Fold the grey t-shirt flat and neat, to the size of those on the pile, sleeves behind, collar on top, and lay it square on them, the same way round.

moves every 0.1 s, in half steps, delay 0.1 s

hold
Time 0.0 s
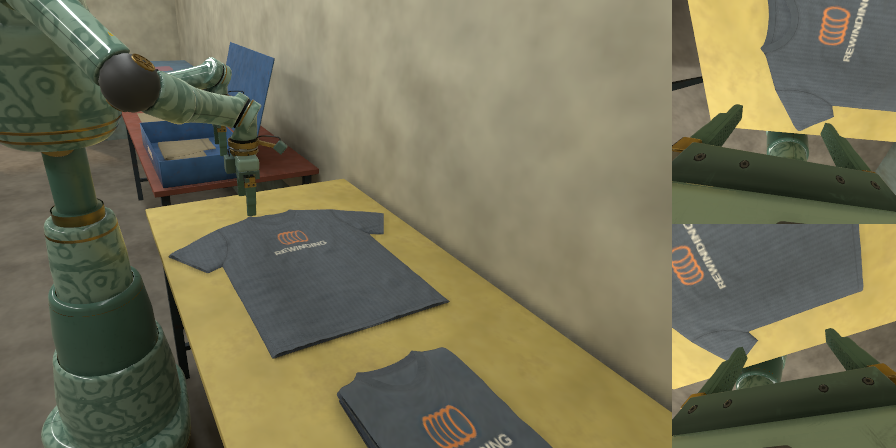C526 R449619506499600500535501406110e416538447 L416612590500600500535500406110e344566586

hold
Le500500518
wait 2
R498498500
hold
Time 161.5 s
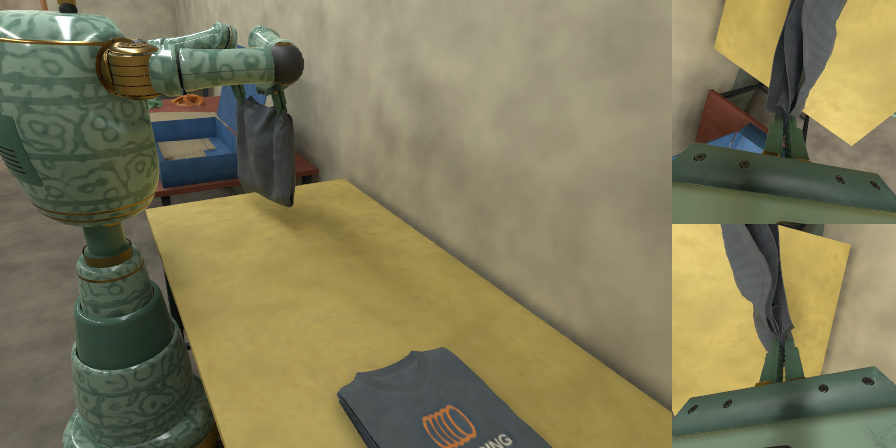C526 R459588610521596520569471566005e471539531 L424589647520596520431528434005e343553642

R482498502504520494500 L509498524506520494500
R482498502504520494500 L511498524506522494500
R482498504504522494500 L513500522508522494500
R484500504504522494500 L513500522508520494500
R482498502504520494500 L513498522508522496500
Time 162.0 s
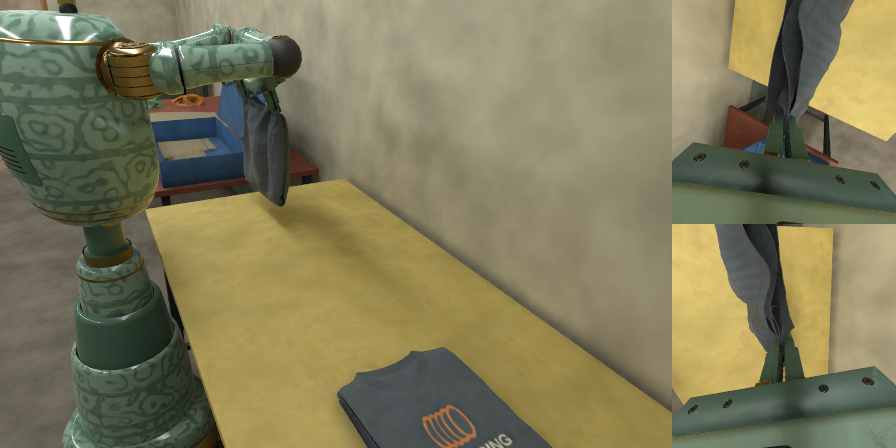C526 R455588611531593519579464549005e468536536 L428589654529593521420536451005e342556643

R482498502504520496500 L513498520506522496500
R482498504502522496500 L516498518506522494500
R482498504502522494500 L518498518506522494500
R482498506502520494500 L518498518506522494500
R482500506502520496500 L516498516504520496500
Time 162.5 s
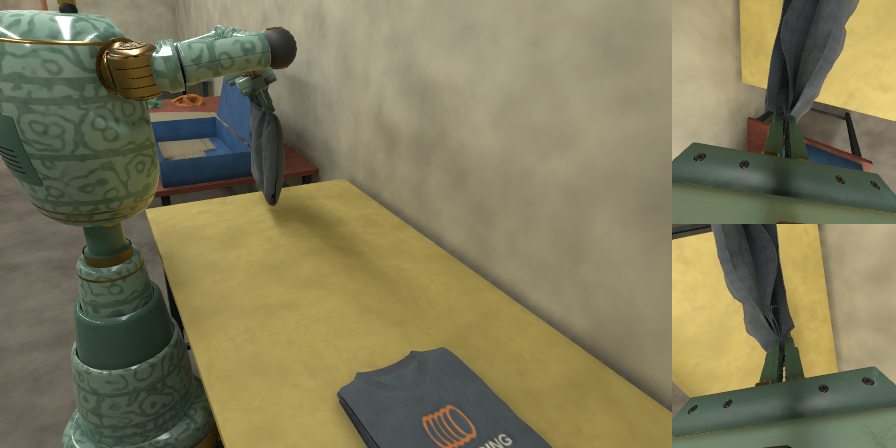C526 R450588612539591514585459532005e464531542 L432589660537591519414541471005e342558642

R480498503502522496500 L516498514504520496500
R480498503502522496500 L518498512506522494500
R482498506500522496500 L518498512506522494500
R480498507500520496500 L518498512504522496500
R482498508502520496500 L518498512504522496500
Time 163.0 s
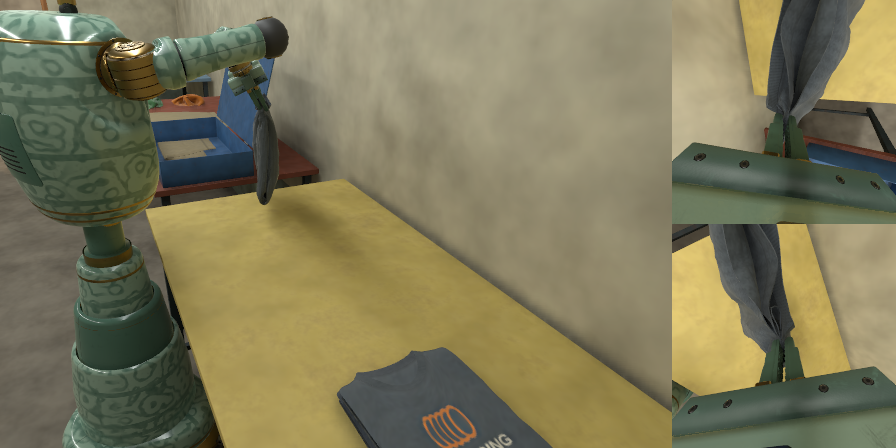C526 R445588614545589506588455513005e458526551 L437589664543589515411545490005e345557640

R482498506502522496500 L518498510504522494500
R482500508500522496500 L518498508504522494500
R482498510500520496500 L518498508504520496500
R482498508500518496500 L518498508504518498500
R484498506500518498500 L518498504502518496500
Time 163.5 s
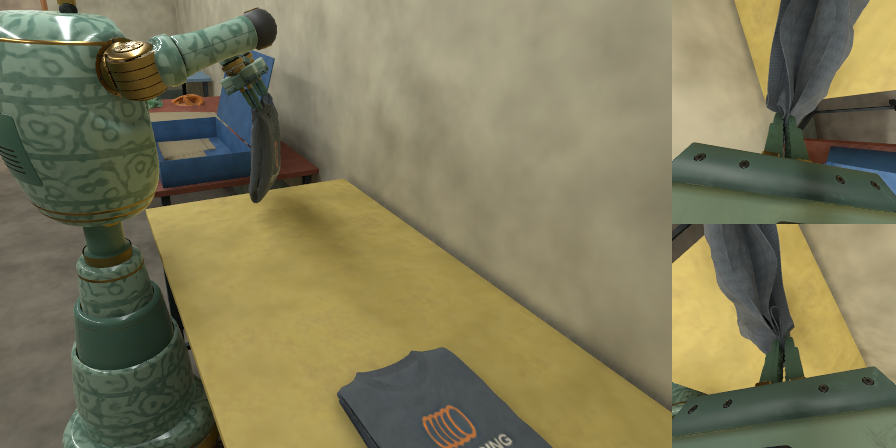C526 R440588617549587498587451496005e450523558 L443589667549587508413548510005e350555637

R488498506500514498500 L514498502502516496500
R490498506500512498500 L510498502502512498500
R492498504500510500500 L506498502502508498500
R494498500500506500500 L506498500502506498500
R498500500
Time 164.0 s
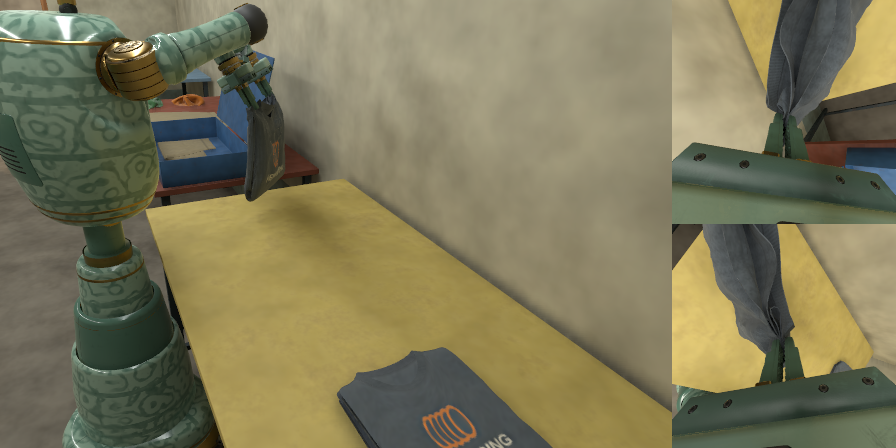C526 R438588618549587491585450485005e446522562 L446589668551586504416550520005e353553634

hold
hold
R498498498 L498498500500502500500
hold
hold
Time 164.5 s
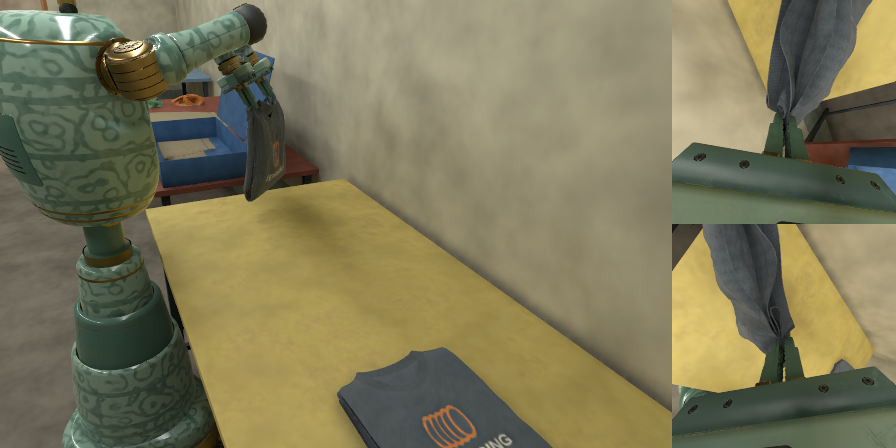C526 R437588618549587491585450485005e446522562 L446589668551586503416550522005e354553634

hold
hold
L500498498
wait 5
L500498498 B499497498
B497492494
B495486489
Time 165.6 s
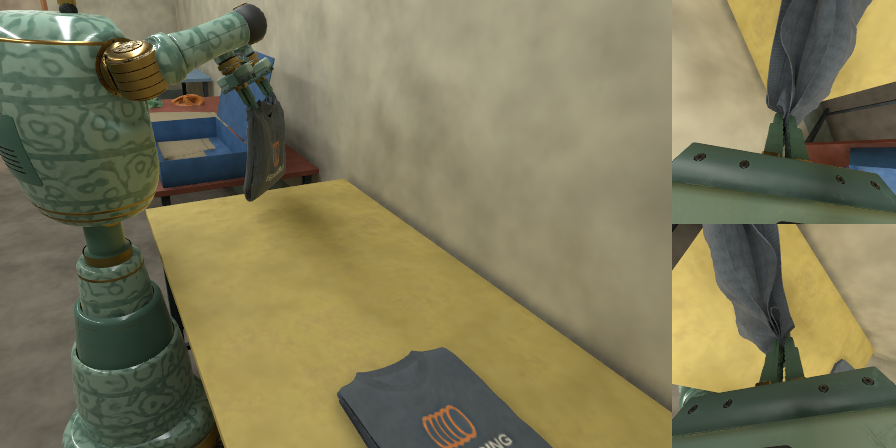C526 R438588617549587491585450485005e447522560 L447589667552586502416550522005e355552633

B493481485
B490476481
B488471478
B487467475
B486464472
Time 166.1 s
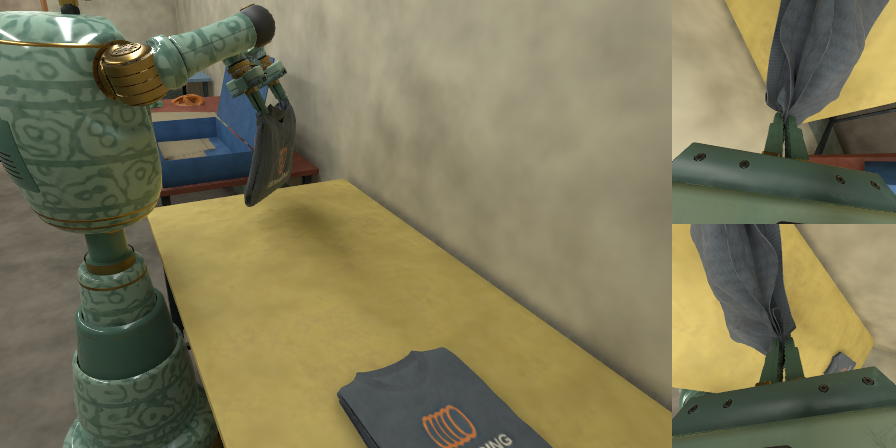C526 R451588598548587488584450479005e456522539 L463589647552586499418550528005e371552618

B484460469
B482457467
L498496496 B482456465
B481454464
B481453464
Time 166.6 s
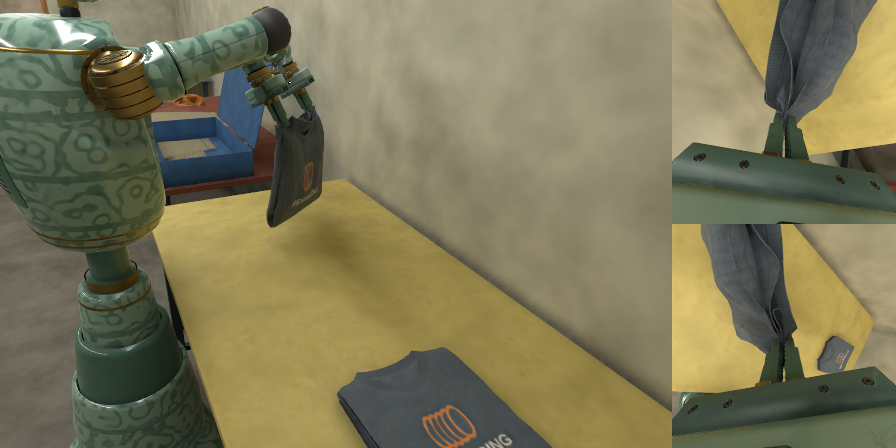C526 R470588562546587482581450469005e468522502 L489589609551586493422550538005e394552592

B481453464
B481454464
B481456465
B483458467
B484460469
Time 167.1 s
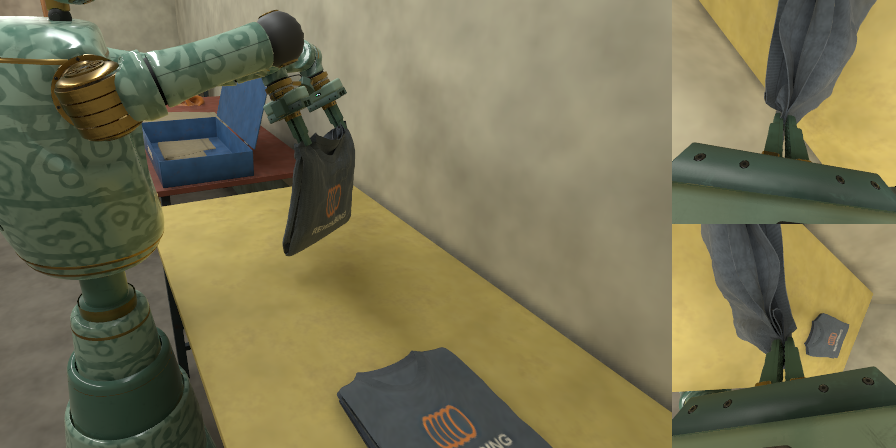C526 R487588516543587475575450457005e476522461 L512589560549586485428550549005e414552561

B485463471
B487467474
B489471477
B490476481
B492480485
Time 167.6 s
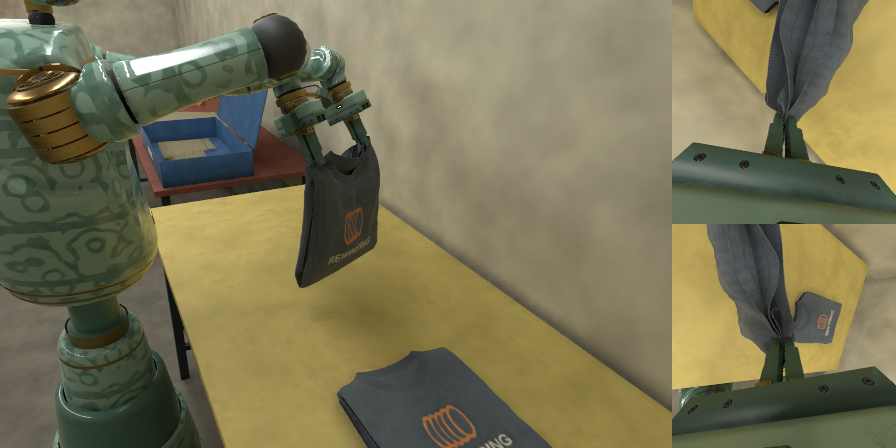C526 R494588488541587471571450450005e477522433 L523589530548586481433550555005e425552537

B495486490
B497492494
B499496497
B502495496
B505489491
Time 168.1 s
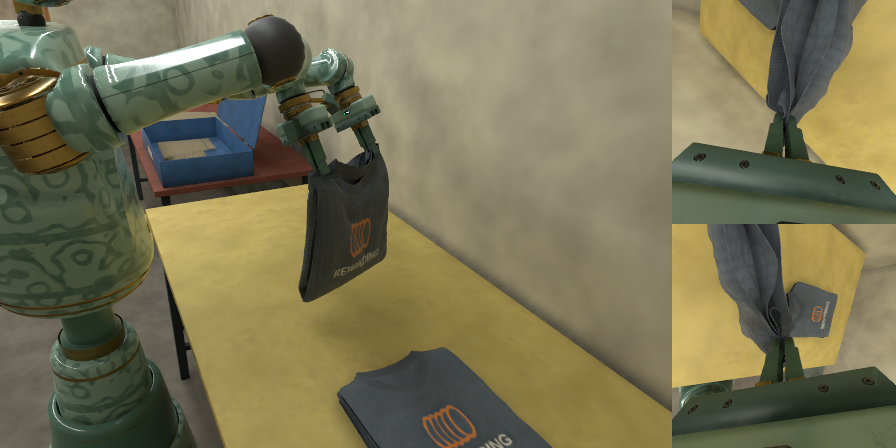C526 R496588479540587470569450448005e478522425 L526588519547586479435550557005e429552531

B508481485
B511473480
B513466475
B515461470
B518455465
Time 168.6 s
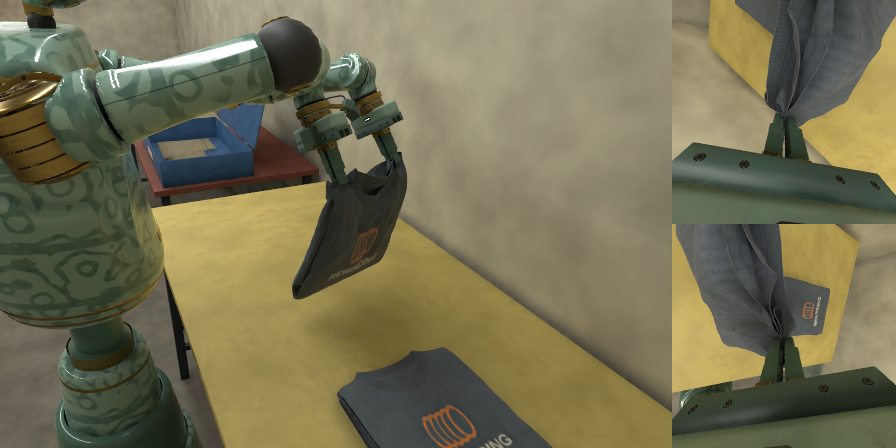C526 R511588457537587467565450442005e488522405 L544589494545586475440550563005e448552514

B519451462
B520447460
B521445459
B522444457
B522444457
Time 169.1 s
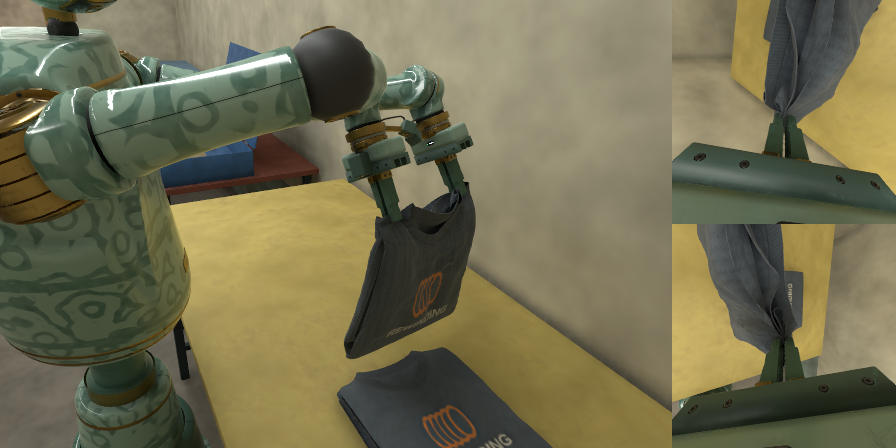C526 R531588418532587462556450434005e502522365 L569589450541586469449550570005e480552480

B521445458
B520447460
B519450462
B518454465
B516460469
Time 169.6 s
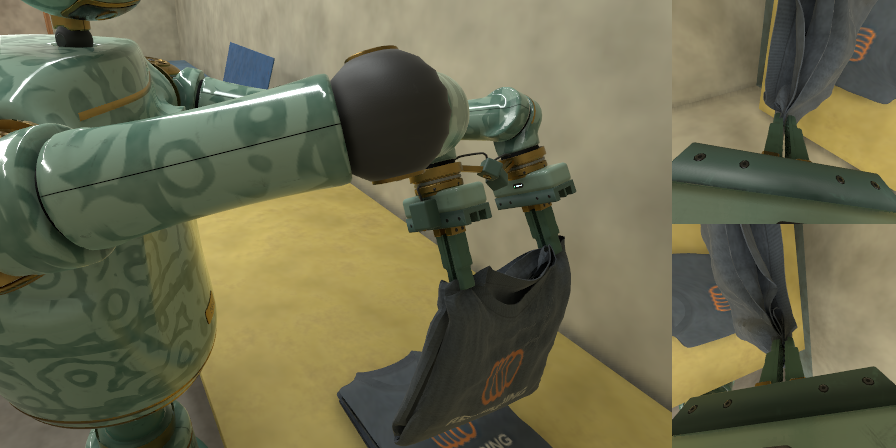C526 R546588371526587457545450426005e510522325 L590589397536586463461550578005e505552442

B514466474
B511472479
B508479484
B505487490
B503495496
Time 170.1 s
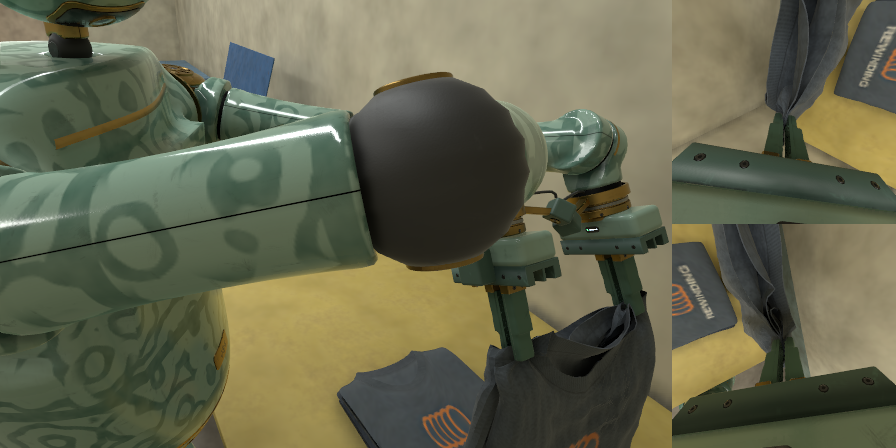C526 R552589344522587455539450422005e511522305 L597589366533586461468549581005e515552422

hold
hold
hold
hold
hold
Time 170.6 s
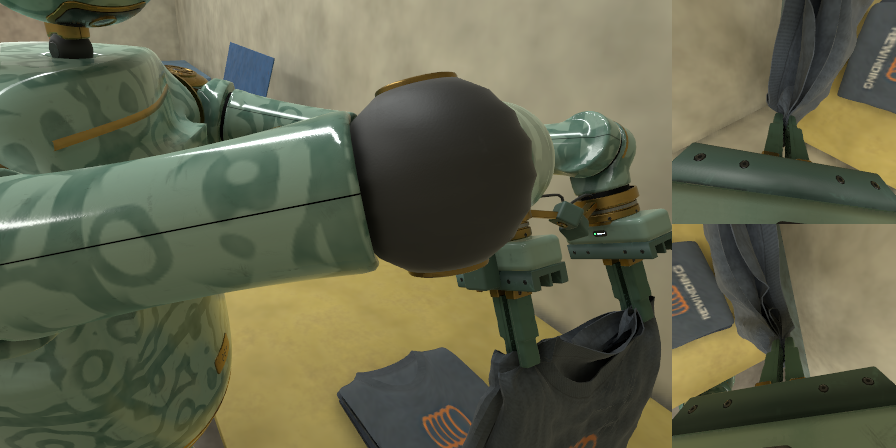C526 R552588345522587455539450422005e512522305 L597589367533586460468550581005e516552422

hold
hold
hold
hold
hold
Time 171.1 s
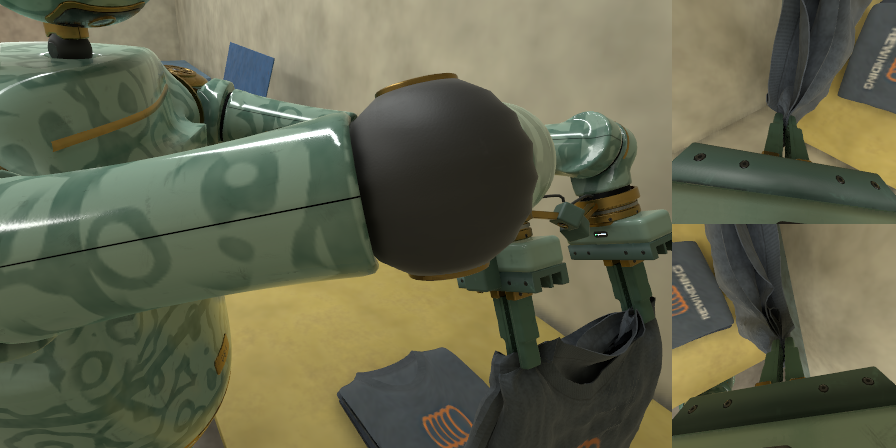C526 R552588344522587455538450422005e512522305 L597589367533586460468550581005e516552422

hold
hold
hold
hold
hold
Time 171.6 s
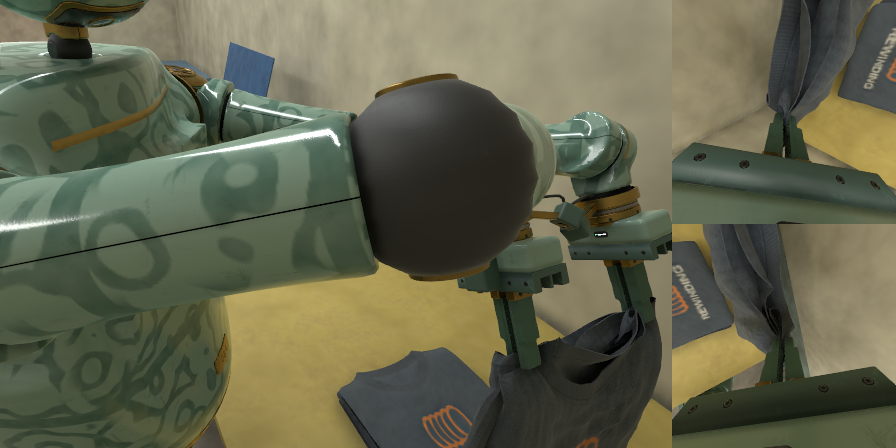C526 R552588344522587455538450422005e512522305 L597589367533586460468550581005e516552422

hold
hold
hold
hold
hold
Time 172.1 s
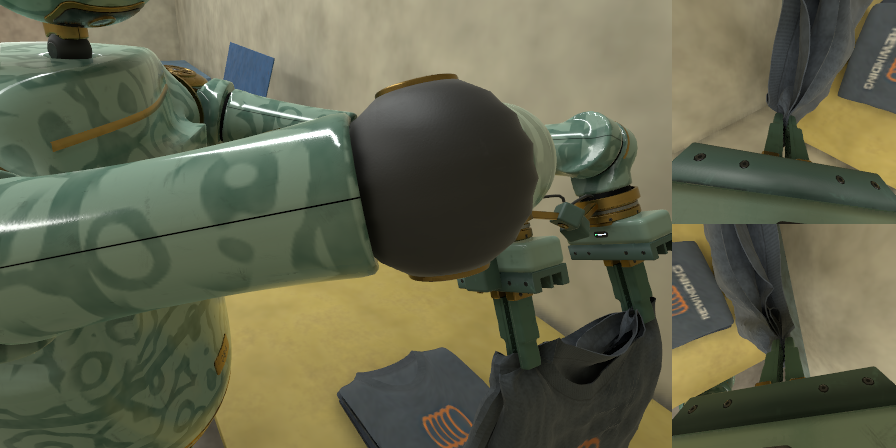C526 R552588344522587455538450422005e512522305 L597589367533586460468550581005e516552422

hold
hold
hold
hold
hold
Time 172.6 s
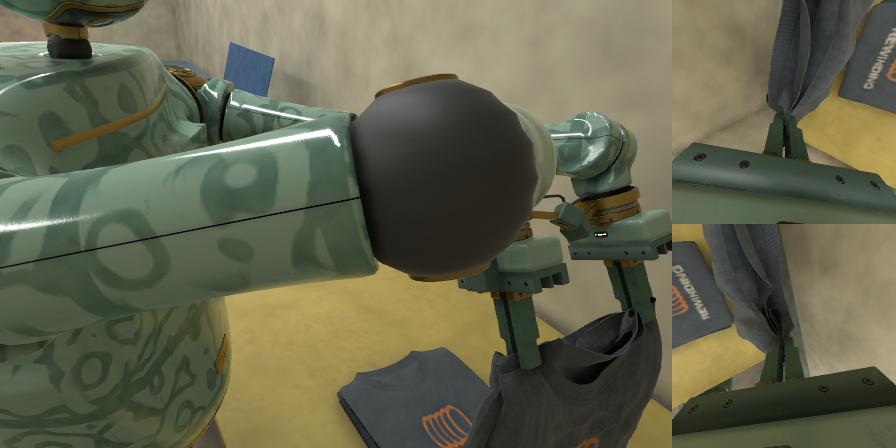C526 R552588344522587455538450422005e512522305 L597589367533586460468550581005e516552422

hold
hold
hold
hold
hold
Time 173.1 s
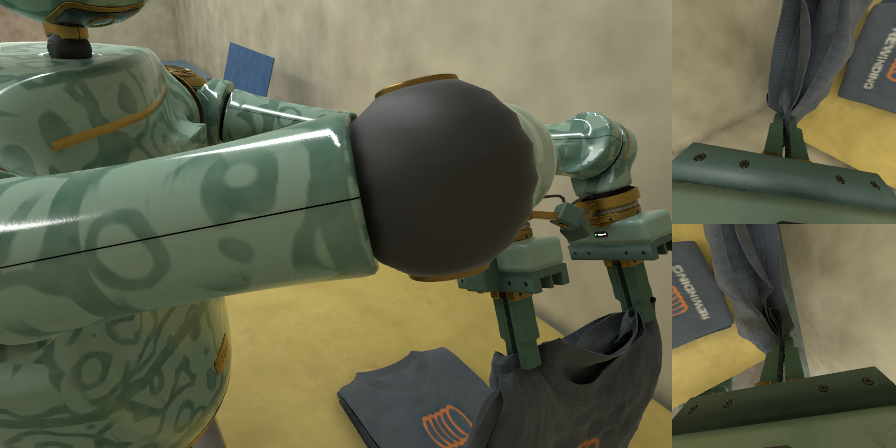C526 R552588344522587455538450422005e512522305 L597589367533586460468550581005e516552422

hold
R498500500 L498500500
R498510500e496492508 L500510500e500520496
R498528502e494494516 L500528500e500546492
R500540502e496506516 L500542500e500564492
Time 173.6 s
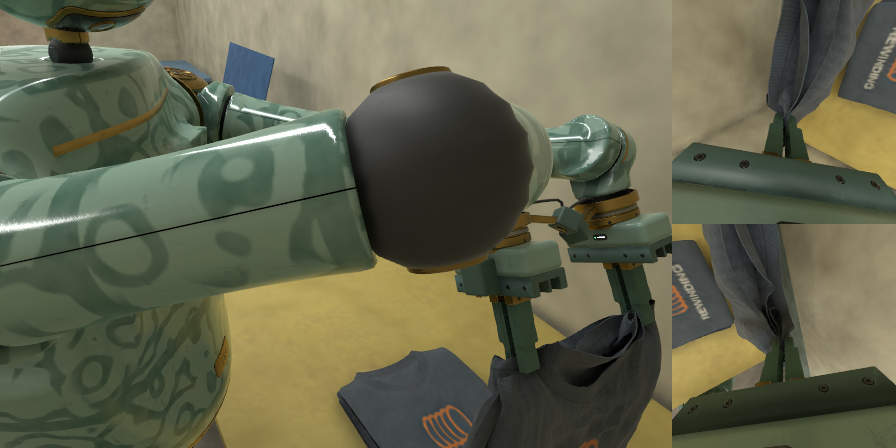C526 R552592344522587455538450422005e511521306 L597592366532586460468550581005e516557421

R502542500e498512514 L500542502e502564494
R500536500e496512512 L498538500e502558496
R496520500e494506510 L498520500e502544494
Re494496508 Le500524494
L498496500
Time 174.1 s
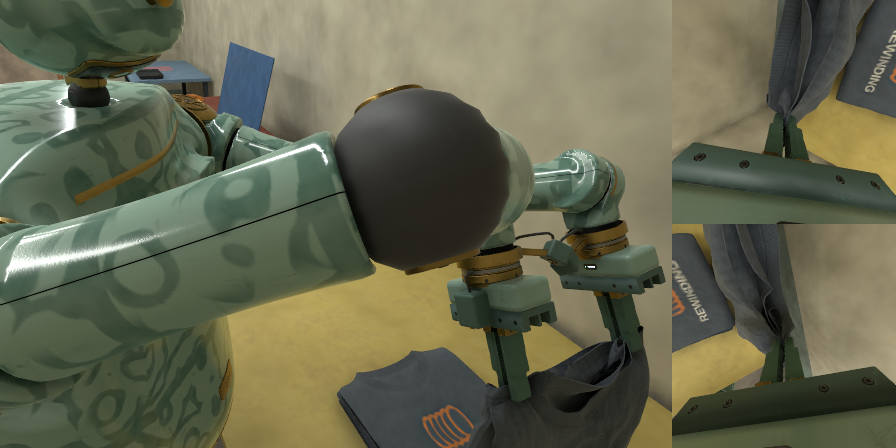C526 R552600344522587455538450422005e510523309 L597600367532586460468550581005e516571419

hold
hold
hold
hold
hold
hold
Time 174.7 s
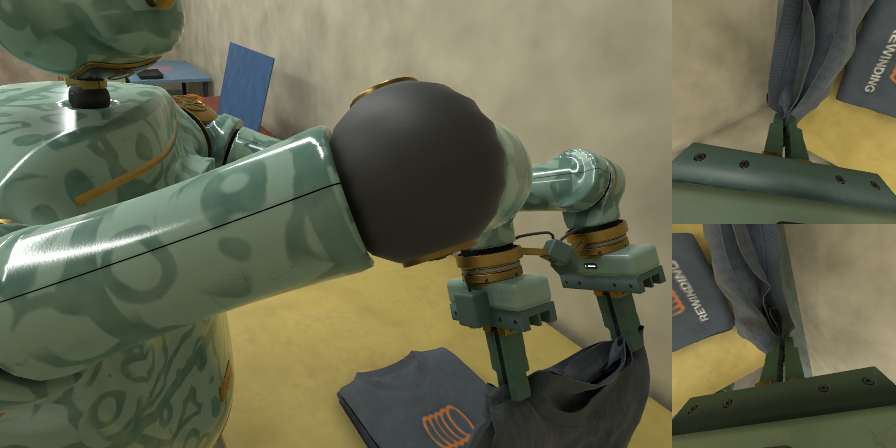C526 R552600344522587455538450422005e510523309 L597600367533586460468550581005e516571419

hold
R500498504 L498500504
R502500506500498500500 L498500508500498500500
R502500510500496500500 L500500514
R502500512500496500500 L500502518500496498500
R504502514500496500500 L499502522500494498500
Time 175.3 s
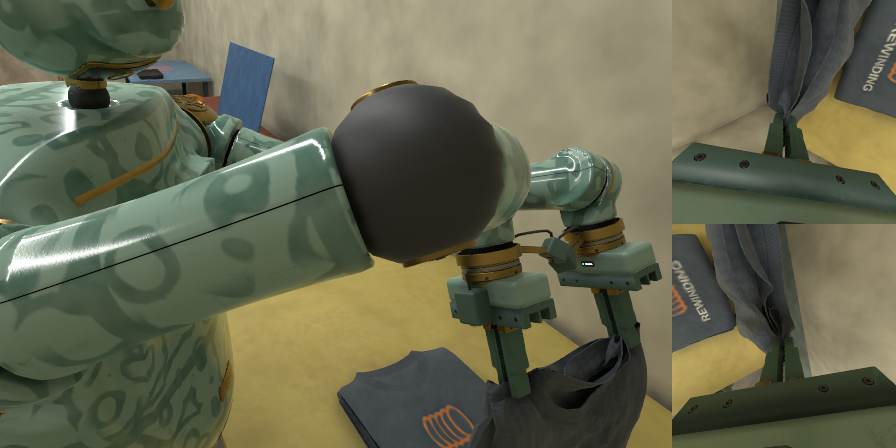C526 R553600347523587456541450423005e510524311 L597600370534586461466550580005e516573421

R506502516500494498500 L499502524502496498500
R506502516500494498500 L501502526502496498500
R504502514500494500500 L499502524500494500500
R504502514500494500500 L499500522500494500500
R504502512 L500500518
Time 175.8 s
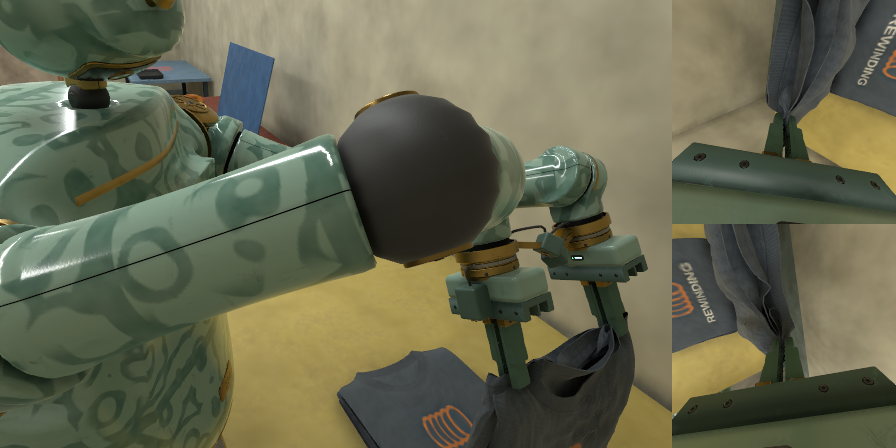C526 R554601350525587457545450426005e511525314 L598601376537586463462550578005e515576426

R504500508500498498500 L500500514502498498500
R502500506 L500502510
R500500504502498500500 L498500504500498500500
hold
R498498498500500500500 L500498500
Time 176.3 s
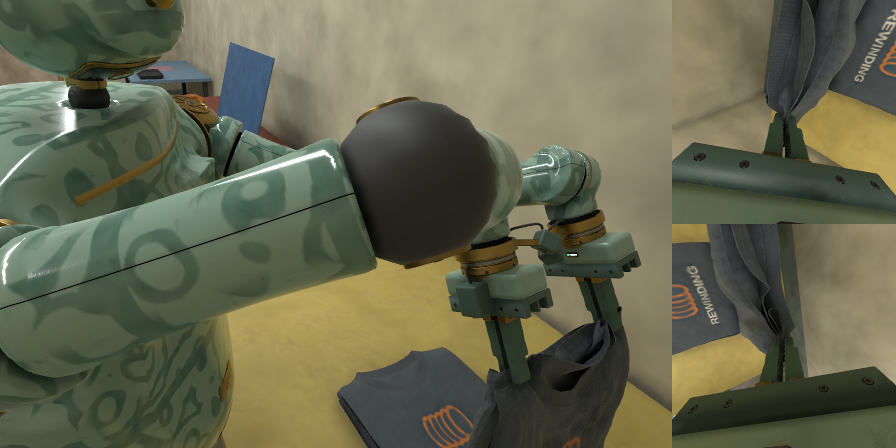C526 R555601352527587458546450426005e511526314 L598601378538586465461549578005e515577428

hold
hold
L498498500
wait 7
R498502506 L496500504
R496504510 L496504510
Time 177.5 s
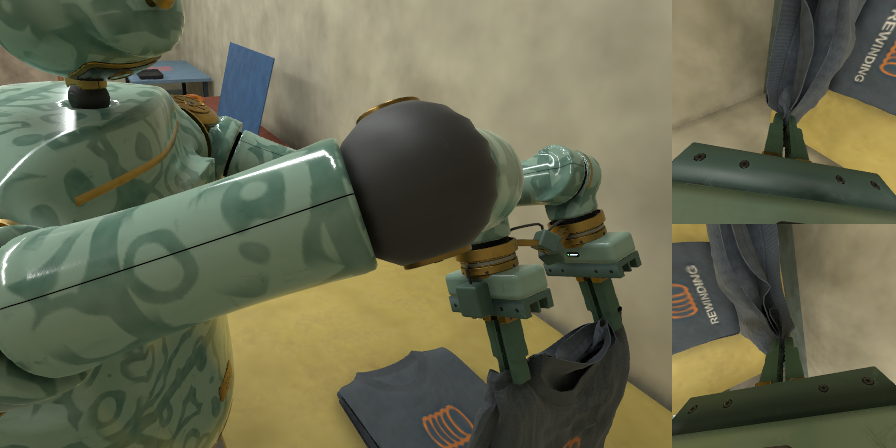C526 R555601352527587458546450426005e511526315 L598602379538586465461549578005e515577428

R494506516 L494508516
R491510520502500500500 L491510520502500500500
R487514524502500502500 L487514524
R485518526502500502500 L485518524502500502500
R481524530 L483522528502500502500
